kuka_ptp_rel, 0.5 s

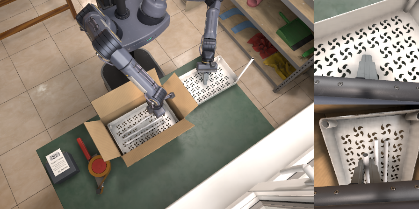R joints -6 60 0 78 -31 49 118, 556 -140 867, -1 -5 -100, 100 1 -1, 10. L joints 70 91 70 106 57 -47 16, 534 227 807, 54 -30 -78, -49 -87 0, 0. Torso joints 580. Base. Camera 894 -369 2074, -29 21 -94, 53 85 3

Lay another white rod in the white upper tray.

R: PTP_REL {A1 1.14, A2 5.93, A3 -1.27, A4 -1.72, A5 -1.21, A6 -4.83, A7 0.86}
R: GRIP(19.9)
L: PTP_REL {A1 0.01, A2 0.14, A3 -0.11, A4 -0.12, A5 -0.12, A6 0.10, A7 -0.04}
SET_torso({t1 1.3})
